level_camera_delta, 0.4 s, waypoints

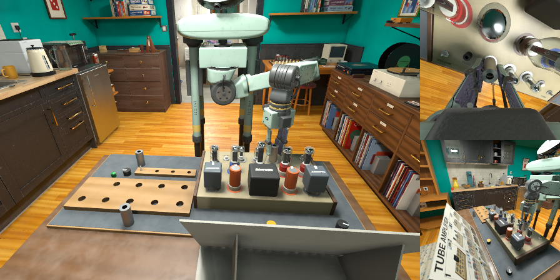R 213 398 654, 0 100 0, -95 0 -31, 27. Base. Camera 514, -1 48 88, 100 2 0

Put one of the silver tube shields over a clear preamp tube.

R500500500500500500513 B500500500
